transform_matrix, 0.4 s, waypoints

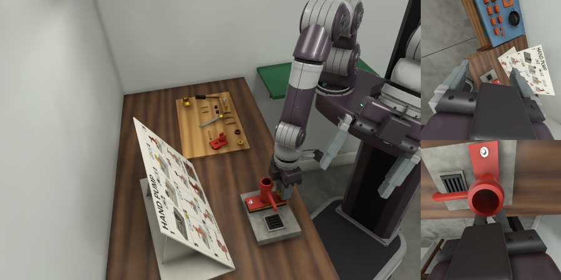R 404 -84 65, 0 0 -100, -37 -93 0, 23. L 517 142 402, 51 -5 -86, 42 -86 30, 94. Base. Camera 909 292 815, -43 -62 -66, -77 63 -8
right matrix: 0.928 -0.371 0.003 0.404 -0.371 -0.928 -0.004 -0.084 0.005 0.003 -1.000 0.065; gripper: 0.023
left matrix: 0.756 0.416 0.505 0.517 0.508 -0.860 -0.052 0.142 0.413 0.296 -0.861 0.402; gripper: 0.094
base: 0.000 0.000 0.000

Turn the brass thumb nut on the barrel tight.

right matrix: 0.281 -0.960 0.005 0.409 -0.960 -0.281 -0.002 -0.079 0.003 -0.004 -1.000 0.064; gripper: 0.000
left matrix: 0.756 0.416 0.505 0.518 0.508 -0.860 -0.051 0.142 0.413 0.295 -0.862 0.402
